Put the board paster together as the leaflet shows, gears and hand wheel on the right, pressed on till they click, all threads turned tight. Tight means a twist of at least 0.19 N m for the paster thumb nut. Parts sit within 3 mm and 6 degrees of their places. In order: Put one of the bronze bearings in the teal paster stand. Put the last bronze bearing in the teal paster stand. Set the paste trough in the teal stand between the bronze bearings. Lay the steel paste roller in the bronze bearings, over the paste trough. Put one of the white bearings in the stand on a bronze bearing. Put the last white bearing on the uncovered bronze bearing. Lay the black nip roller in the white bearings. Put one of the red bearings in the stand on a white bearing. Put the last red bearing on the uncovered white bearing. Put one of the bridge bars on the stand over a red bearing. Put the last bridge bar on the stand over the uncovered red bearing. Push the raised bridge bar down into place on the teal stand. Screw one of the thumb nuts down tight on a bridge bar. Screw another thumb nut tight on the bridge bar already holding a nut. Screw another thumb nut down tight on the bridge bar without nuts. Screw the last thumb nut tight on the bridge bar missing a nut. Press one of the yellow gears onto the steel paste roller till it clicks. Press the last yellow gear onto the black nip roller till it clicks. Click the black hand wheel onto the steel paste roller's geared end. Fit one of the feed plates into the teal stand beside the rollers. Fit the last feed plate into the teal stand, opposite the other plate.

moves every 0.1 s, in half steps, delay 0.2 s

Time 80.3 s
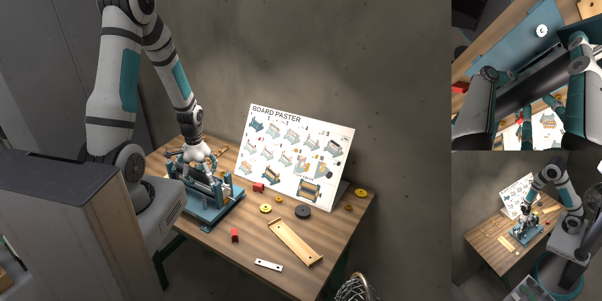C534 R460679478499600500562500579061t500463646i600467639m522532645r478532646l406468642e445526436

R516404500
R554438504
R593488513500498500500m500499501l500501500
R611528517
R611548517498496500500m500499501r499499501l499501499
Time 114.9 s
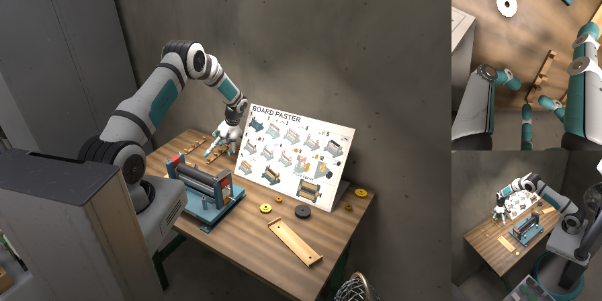C534 R483697546475595516467476591042t500471632i609465632m517523632r483523632l387464629e465570467

hold
hold
hold
R502496496
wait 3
R498516496
R496530496
R496532498
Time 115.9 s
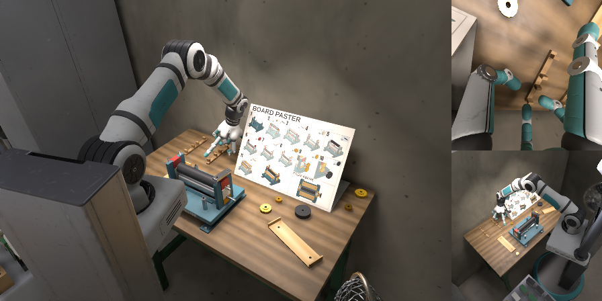C534 R483697546475595516467476591042t500471632i609465632m517523632r483523632l387464629e465570467

R496524500
R490514503
R483504508
R479498510
R477498507
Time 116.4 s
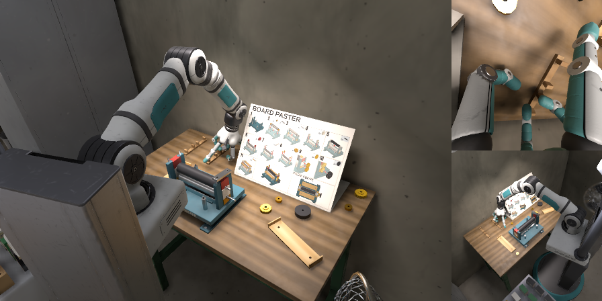C534 R481704547474595516467476591042t500471632i609465632m517523632r483523632l387464629e465575469

R477498507
R479498506
hold
R498498498
R500498498
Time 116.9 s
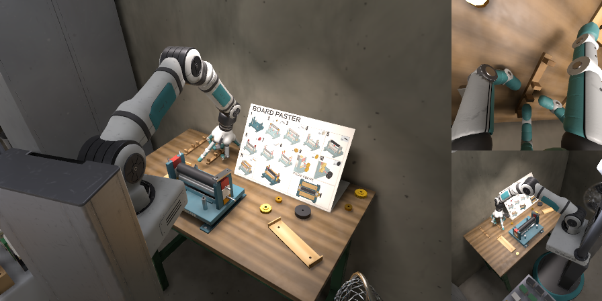C534 R475705549475595516467476591042t500471632i609465632m517523632r483523632l387463629e462575470

hold
R498498498
R492498499
R484498500
R478498501
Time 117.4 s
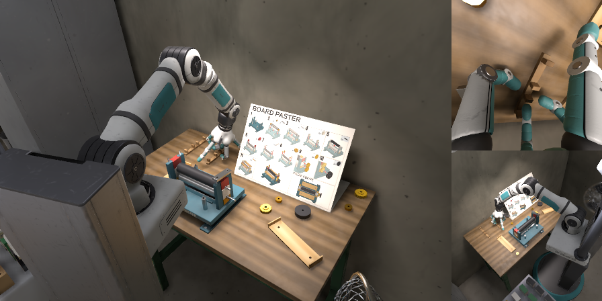C534 R475705549475595516467476591042t500471632i609465632m517523632r483523632l387463629e461574470

R476498501
R478498501
R480496502
R488494501l501500501
R496492498
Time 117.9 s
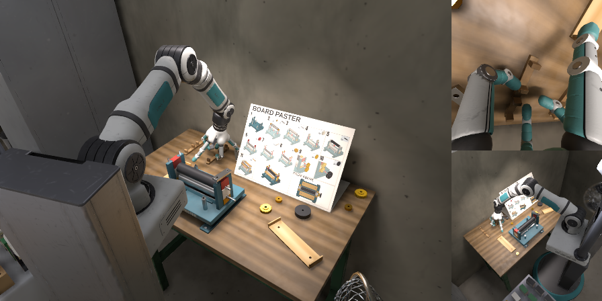C534 R468704550475595516467476591042t500471632i609465632m517523632r483523632l387463629e458573471

hold
R502496498
hold
hold
R500472498
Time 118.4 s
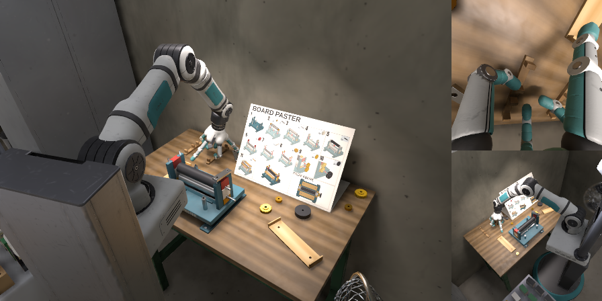C534 R468704550475595516467476591042t500471632i609465632m517523632r483523632l388464629e458573471

R500440498
R500406498
R502386498498504500500
R509378507494516501500
R518384516488532501500
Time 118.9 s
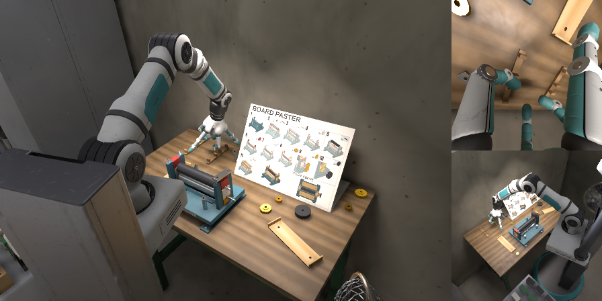C534 R468688550475595516468476592042t500471632i609465632m517523632r483523632l388464630e457564468

R531416528482554500500
R538450537478572501500
R542478535478580501500
R543492527478582497500l499500499
R543506513480584496500
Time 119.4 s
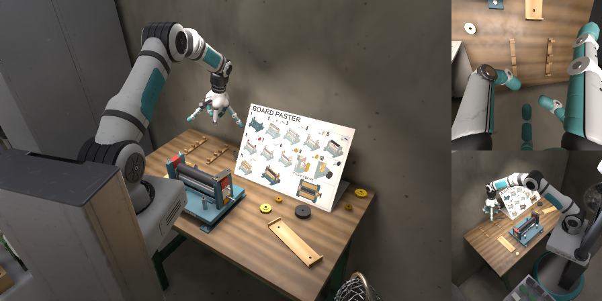C534 R475666557481597512514491599042t500471632i609465632m517523632r483523632l388464630e455556464

R541520497482586496500
R541534479485586494500
R540548464487584492500
R537564456489584493500
R536578454491580491500
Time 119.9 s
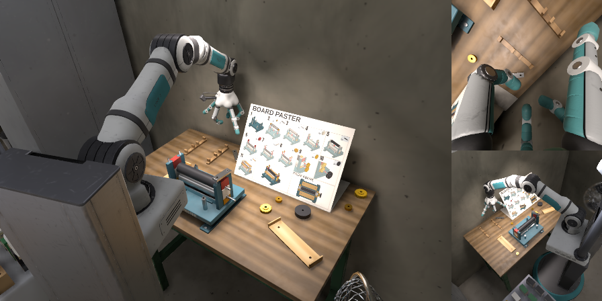C534 R488673556494600504586503551042t500471632i609465632m517523632r483523632l387463629e458566468

R526592465493558493500
R515598478496532496500
R507578489498514496500
R502546496500504498500
R500520498
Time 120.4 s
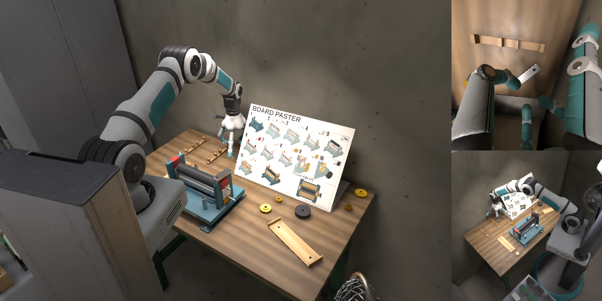C534 R495696548500600499600500508042t500471632i609465633m517523632r483523632l387463629e461574470

R500508498
hold
hold
hold
R496516496t500503500m498498500r501498500
R494532495t500505500m497496500r503497500
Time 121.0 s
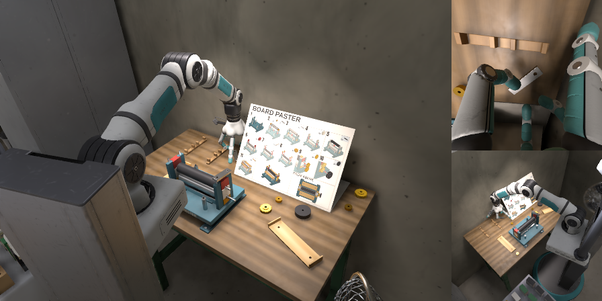C534 R495701549500600500600500507042t500471632i609465632m517523632r483523632l387463629e462579472

R496540496r503497500
R498538498t500501499m499499499r501499499l501500501
R500530496t500507496i501499499m495494496r504494496l504501504
R500518496t500501501i503499497m499499501r501499501l501500500
R500508498t500504498i502499498m497496498r502496498l502501502
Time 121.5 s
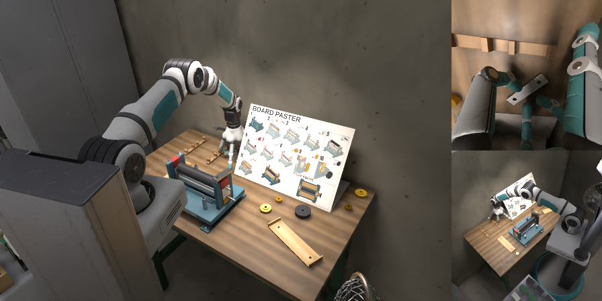C534 R494710548500600500600500507033t500476631i609465633m514520632r486520632l387463629e462586473

Rt500509494i499500501m494492494r506492495l503501503
Rt500498502i505498496m501502502r499501502l498499498
Rr497503503
Rt500494504i505498495m505505504r496504504
Rt500500502i501500498m501500502r499500502l497499497
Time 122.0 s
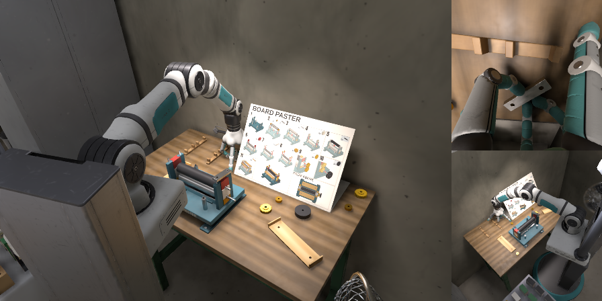C534 R494712548500600500600500507023t500480631i611464631m511516630r489516631l390464632e462587473

Rt500504501m498497501r502497501
hold
Rt500505500m497496500r503496500
Rt500499500i503499497m497496500r501500500
Rt500500499m500499499r501499499l498500498
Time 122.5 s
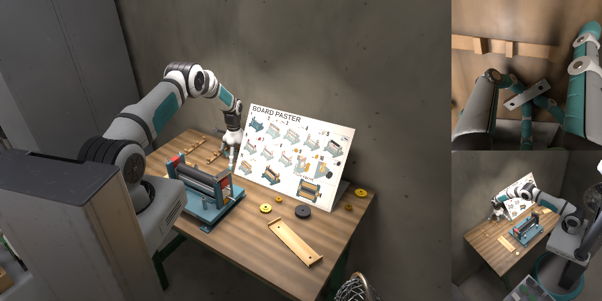C534 R494711548500600500600500507022t500481632i609465632m511515633r489515633l389464631e462587473

Rt500503498i502499498m499498498r502498498l500500499
Rt500506497i499500501m499497498r502497498l503501503
R500498496i495501504m498497498r502496498l505502505
R500484496i494502505m498496498l506502505
R498466496i493502506m498496497l507502505
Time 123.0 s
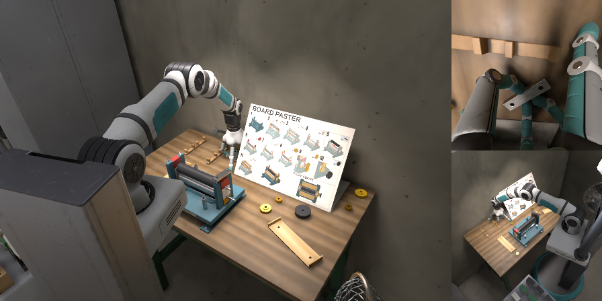C534 R494711548500600500600500507020t500482632i609465633m510515632r490515632l391465633e462587473

R485438492500504500500i494502505m498495497r502495497l506502504
R468418484500510500500l505501504
R442412475500516500500l507502504
R423414467500520500500
R415416466500522500500
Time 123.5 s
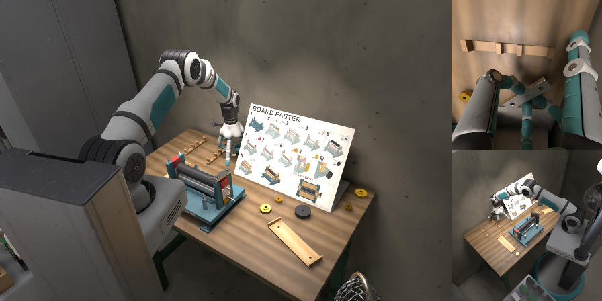C534 R489697546500600500600500502020t500482632i601467639m510515632r490515632l400467640e458569470

R414416464500524502500i499500500l504501502
R416420458500526502500l504501502
R417422450498526502500i498501501r501495497l504501502
R421428438498528502500i495502503l503501501
R426434427500528500500
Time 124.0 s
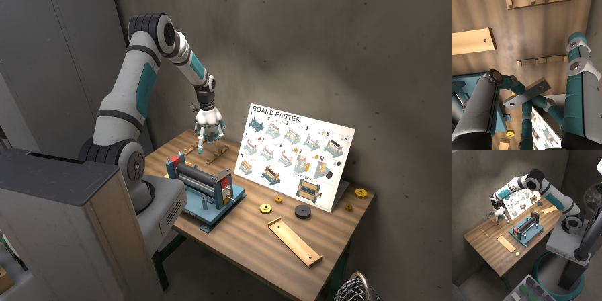C534 R468677537500600501598500482020t500482632i599468640m510515632r490515632l407470644e447548461

R433442414500530500500
R439450402498530502500i497501502m499495497l501500500
R444460395498530502500
R450470396498530502500
R460498411498526502500
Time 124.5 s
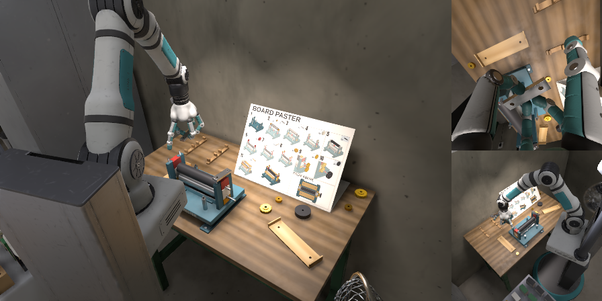C534 R446659513500600501588500453020t500482632i594470643m509515632r490514632l411471645e434524437

R470528432500518502500
R484538464500510500500
R497532488498504500500
R502520498
R502508498
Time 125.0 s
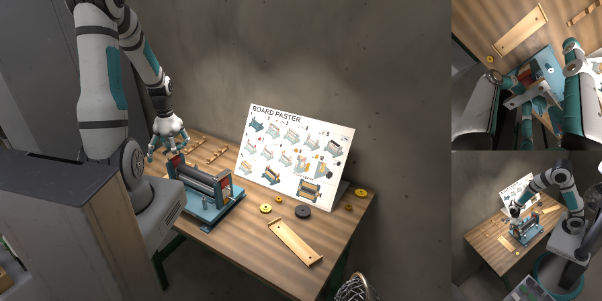C534 R437662495500600501579500438020t500482632i593470644m509515632r490514632l411471645e432521430

hold
R500498496
hold
hold
R502504498498498498500
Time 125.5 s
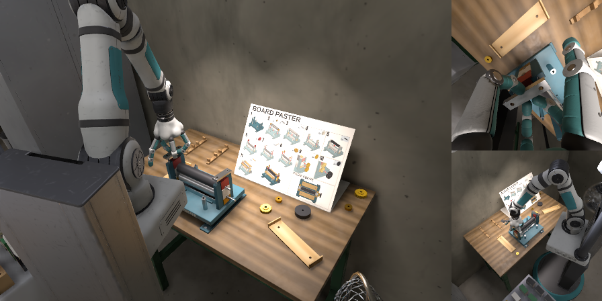C534 R437665495500600500578500438020t500482632i593470644m509515632r490514632l411471645e432522433

R502510498496498496500i501500499m500494497r500494497
R502514498
R500512498
Ri498501501
R500500496500500500500
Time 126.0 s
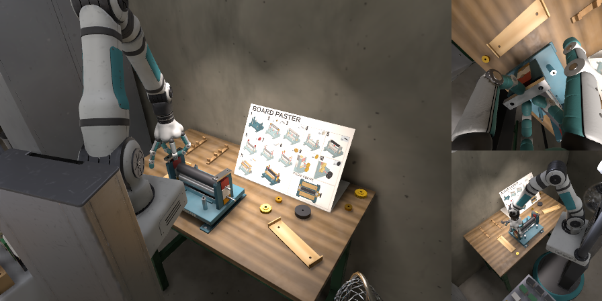C534 R437668495502600498579497439020t500482632i593470643m510514632r490514632l411471645e432524436

hold
hold
R502508498
R502518498
R502512498
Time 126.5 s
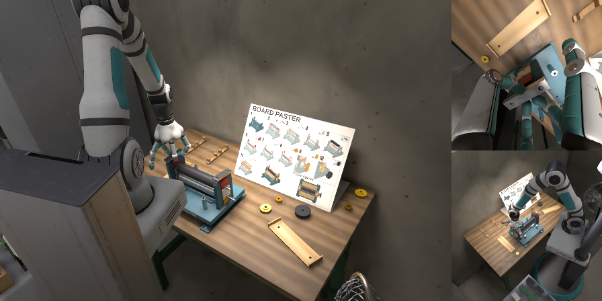C534 R437669495502600498579497439020t500482632i591471645m510514632r490514632l411471645e432524436

hold
R500500496
hold
Rt500504499i499500500m500496498r500496498
Rt500501499m500499499r500499499
Rt500499500i501500500m500501500r500501500
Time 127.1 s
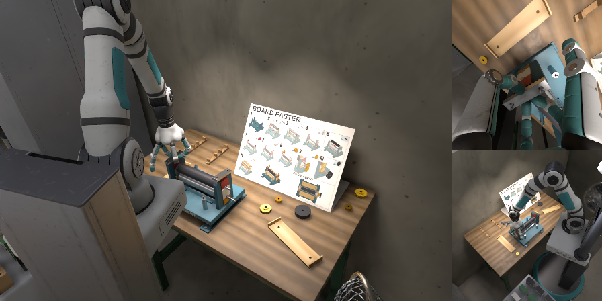C534 R437671495502600498579497439020t500482632i591471645m510514632r490514632l411471645e432525438

Ri501500500
Rt500499500m501501500r499501500
Rt500498500
R502496498t500496500i502499499m503503500r497503500l497499499
R502476498t500492501i509497495m505506500r495506500l490497495
R505454494t500491500i514495490m506507500r495507500l487496493
R529444473t500495500i514495490l487496492
R556446448t500498500i512496490l488496491
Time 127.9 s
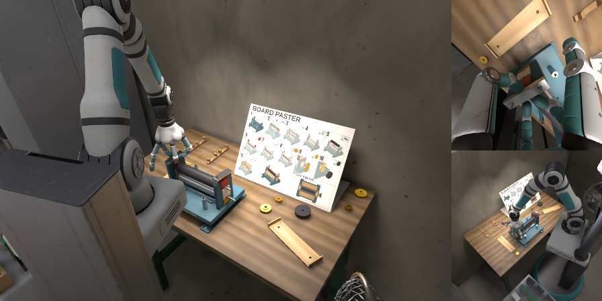C534 R438669495502600498579497439029t500477632i594470643m512518632r487518632l408470643e432524437

R576458432i508497493l490497492
R587472426502500502500i505498495l492498494
R589480424
R590480422l498499498
R590480422500500500500i501500499
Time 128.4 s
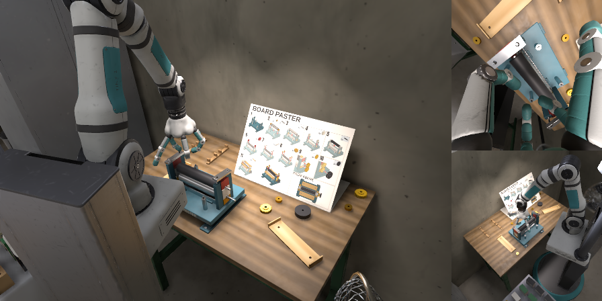C534 R453657482501600499579499439041t500471632i611464631m517523632r483523632l390464631e436517419

R589484424l499500499
R576506434500502500500l497499497
R558528448
R533534472
R511528491
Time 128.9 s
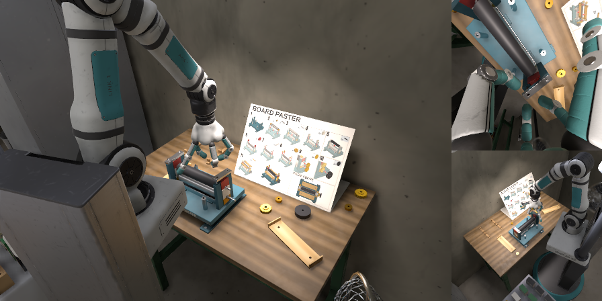C534 R478655460499600500578501438041t500471632i612464629m517523632r483523632l389464631e441515408

R502518498
R500508500
hold
R500500498
hold
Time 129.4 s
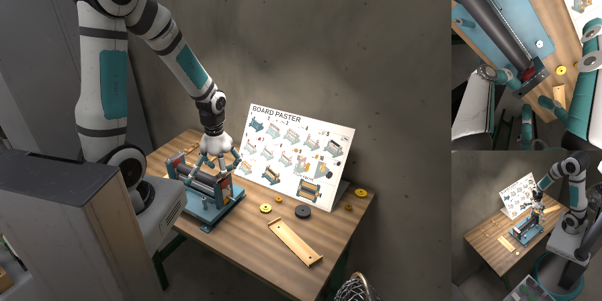C534 R481661458500600500579500438041t500471632i612464629m517523632r483523632l389464631e444516412

hold
R512504487
R523508474
R526510471
R523510476
R514512485
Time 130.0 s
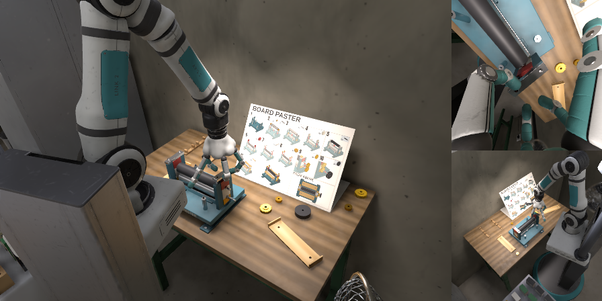C534 R485663454500600500579500438041t500471632i612464629m517523632r483523632l389464631e446516412

R505514494
R500510498
R498506500
R498504500t500499501
R498502500
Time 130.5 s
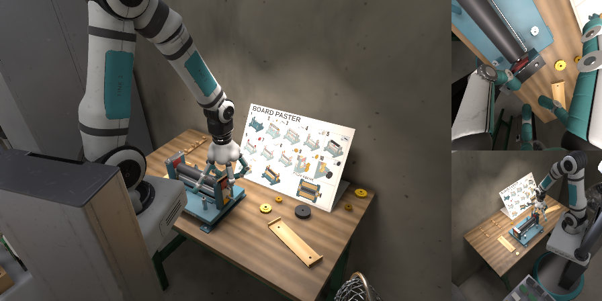C534 R487665453500600500579500438041t500472631i612464629m517523632r483523632l389464631e449517413

R498500502
hold
R498500500
R498500500
hold
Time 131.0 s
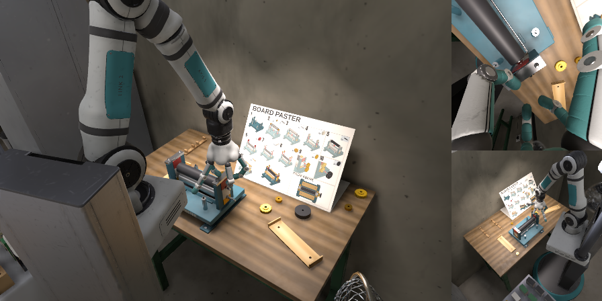C534 R486666453500600500578500438041t500471632i612463629m517523632r483523632l389464631e449517414

hold
R500484498
R500472498
R498478498
hold
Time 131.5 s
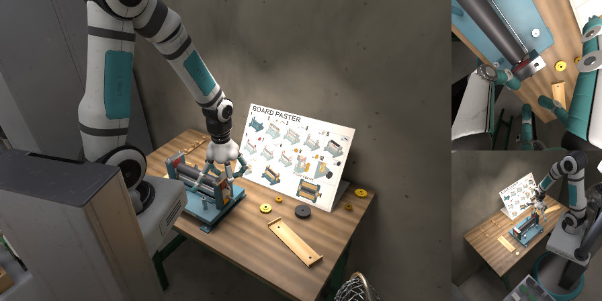C534 R486663453500600500579500438041t500471632i612464629m517523632r483523632l389464631e447516412

hold
hold
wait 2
R502500498
hold
hold
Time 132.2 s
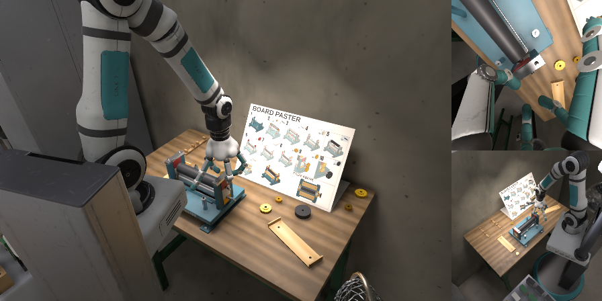C534 R486662453500600500579500438041t500471632i612463629m517523632r483523632l389464631e446516411

hold
Rt500498503i499500502m502502503r498503503l499500499
Rt500485511i493502507m509513511r491513511l505502504
Rt500464516i483506513m522531516r478531516l515505511
Rt500449511i476508515m530542511r469542511l521507513
Rt500460503i480507511m527536503r473536503l518506509
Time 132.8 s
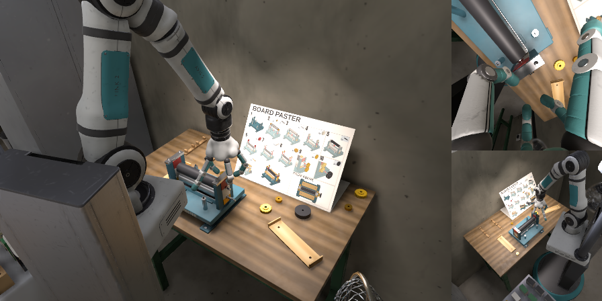C534 R486662453500600500578500438060t500462641i609464632m522531640r478531640l393465635e446516411

Rt500474497l509503503
hold
Rm502503499
hold
hold
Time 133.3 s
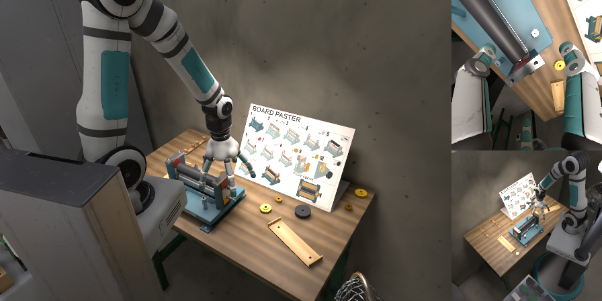C534 R486662453500600500578500438158t500410647i586472646m553572647r447572647l415472647e446516411

R505498513502488500500t500507500i495501500m498498499r502498499l503501500
R509498527502472500500t500511500i492502500m496495499r504495499l507502500
R517498544500456500500t500512500i490503500m494492499r506493499l509503500
R522496557500444500500t500509500i490503500m494492500r506492500l510503500
R524496567500434500500t500506500i490503500m494492500r506492500l510503500
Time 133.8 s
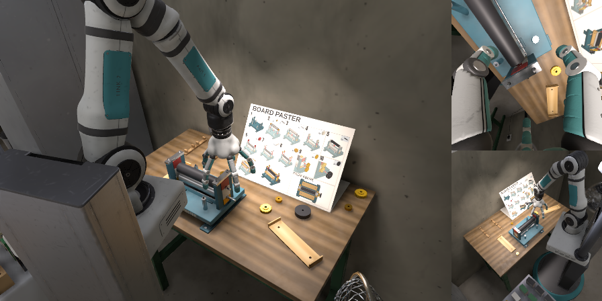C534 R487662457500600500587500450151t500418647i580474646m550568647r451568647l420474647e447517413

R526496571500430500500t500505500i490503500m494492500r506492500l510503500
R522500573500428500500t500504500i490503500m494491500r506491500l510503500
R518504573502428500500t500505500i490504500m493491500r506491500l511504500
R508512571502428500500t500506500i489504500m493491500r507491500l511504500
R496520570500428500500t500508500i489504500m493491500r507491500l511504500
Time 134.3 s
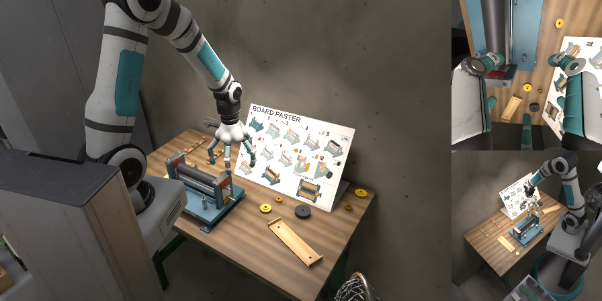C534 R494662479500600500598500520120t500429647i563479646m539554646r461554647l437479647e454523426

R482532568500428500500t500508500i489503500m493491500r507491500l511503500
R472540567502428500500t500508500i489503500m493490500r507490500l511503500
R464546564502428500500t500508500i489504500m493490500r507490500l511503500
R460550564502430500500t500508500i489504500m493490500r507490500l511504500
R458552566502430500500t500509500i489504500m493490500r507491500l511504500
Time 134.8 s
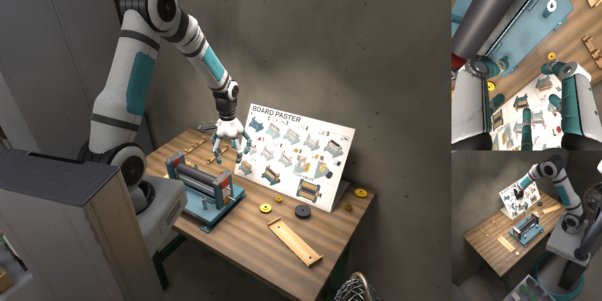C534 R490671497500600499567501574092t500440647i548484646m530541646r470541647l452484647e456530438

R459556562502432500500t500510500i489504500m493491500r507491500l511504500
R468564547502448500500t500511500i489504500m493491500r507491500l511504500
R481568528502466500500t500511500i489503500m493491500r507490500l511504500
R491554511502484500500t500511500i495501500m497496500r503495500l506502500
R498534500t500511500i495501500m497496500r503496500l505501500
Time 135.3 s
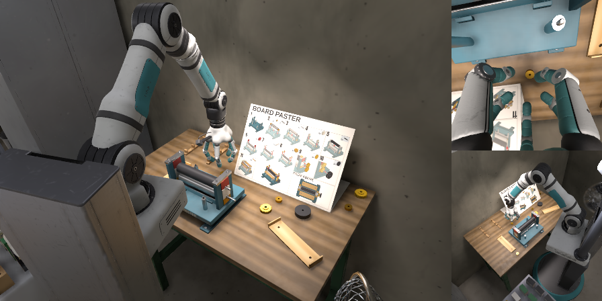C534 R479688513500600499515501599059t500456647i532490647m520527647r480528647l468490647e455543454

R502516498t500511500
R502506498t500504499i494502498m496495498r504494498l507502498
R500502498t500513494i480507490m488483490r512483490l520507490
Rt500503500i501500500m501500500r499500500l499500500
Rt500506498i494502497m497495497r503495497l505502497
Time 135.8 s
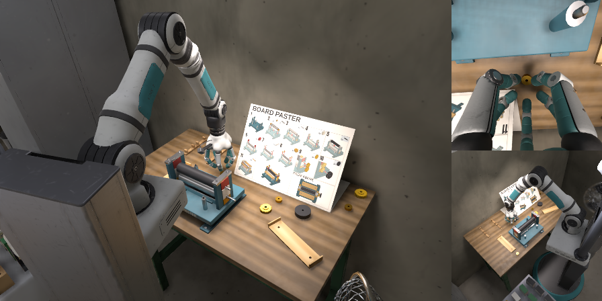C534 R479695514500600500511500599037t500470646i523492646m514520646r486520646l477492646e456549459

Rt500497503i510497505m506508505r494509505l490496505
Rr496506503l493498503
hold
R502508498i503499501
R504526500
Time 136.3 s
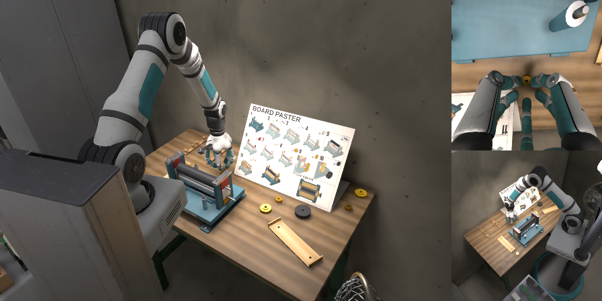C534 R479695514500600500511500599035t500474646i524493646m515520646r485520646l477492646e456549459

R504538500
R502544498
R502538498
R500528498
R500514498
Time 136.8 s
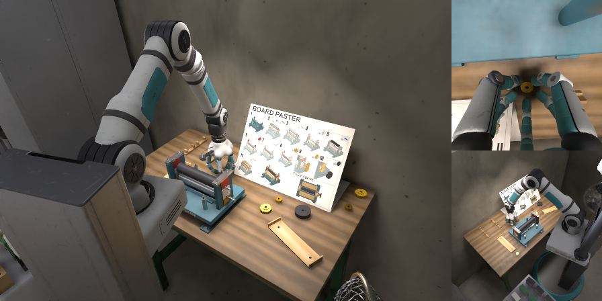C534 R479705515500600500511500599038t500473647i525492647m516521647r484521646l475492647e458557463

R500504498
hold
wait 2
Rt500504500i496501500m498497500r502497500l504501500
Rt500506500i495501500m497496500r503496500l505501500
Ri495501500m497495500r503496500l505501500
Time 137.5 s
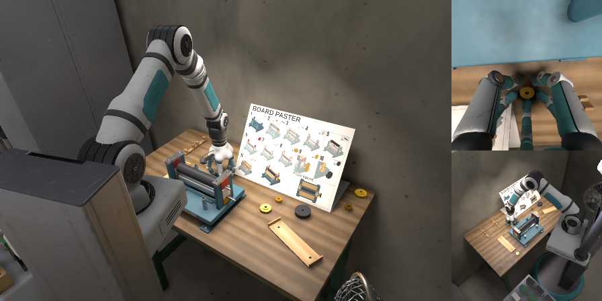C534 R479707515500600500511500599038t500473647i525492647m516521647r484521647l475492647e458558464

Rt500506500i495502500m497495500r503496500l505502500
Rt500505500i495502500m496495500r503496500l505502500
Rt500506500i495502500m496495500r503496500l505502500
Rt500500499i494502499m499499499l506502499
Rt500504497i495502497m496495496r503496497l505501497
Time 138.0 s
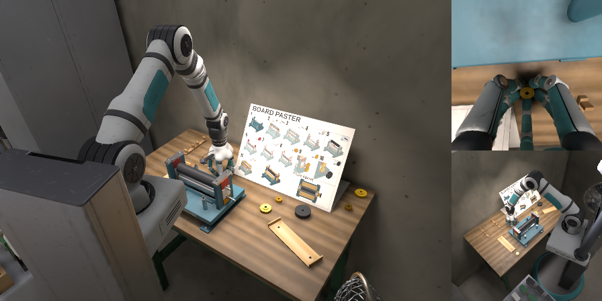C534 R479707515500600500511500599024t500481647i519494647m512516647r488516647l481494647e458558464

Rt500510494i489504493m492489492r507490493l511503493
R500494498t500514493i483506489m488484489r511486489l517506489
R500474498t500515493i482506489m488483489r511485490l518506489
R498452498500494500500t500514493m489483489l517506490
R489438495500474500500
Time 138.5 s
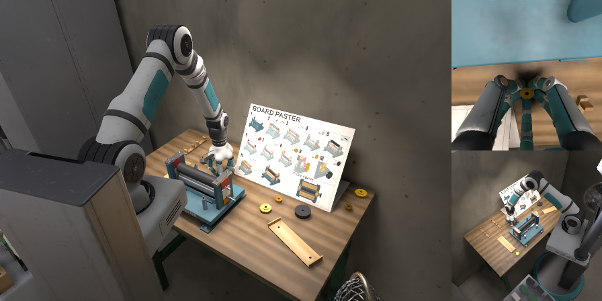C534 R479707515500600500511500599021t500482646i517495646m510515647r489515646l484494646e458558464

R479432490500452500500m490482489
R471438487500434500500
R465448486500424500500
R463452486500420500500
R463452486500418500500
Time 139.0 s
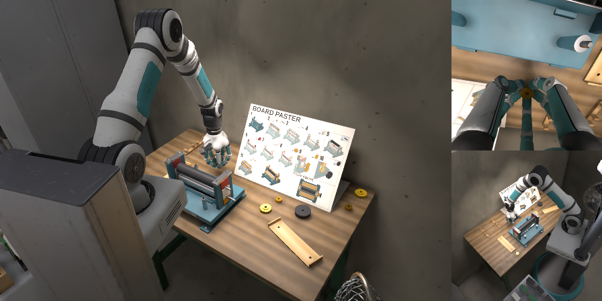C534 R475691513500600500477500597020t500482647i517495646m510515647r490515646l484494646e453546457

R466452484500418500500i482505489m490482489r510485490l516507490
R466452484500420500500
R464452484498420500500
R464452484498418500500
R465452486500418502500
